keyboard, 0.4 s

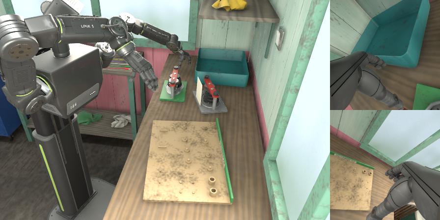R -74 466 828, 0 100 0, 88 0 -47, 81, tips 13 -10 103, 18 89 104, 3 90 105, -11 90 102, -24 88 86. L 126 758 1584, 0 100 0, -76 0 -65, 78, tips 14 5 105, 20 -85 105, 5 -86 105, -8 -34 56, -18 -33 50. Base. Camera 883, 0 57 82, 100 0 0

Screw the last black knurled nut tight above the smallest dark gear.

L> a19 s10 z2 thumb -3 -4 1
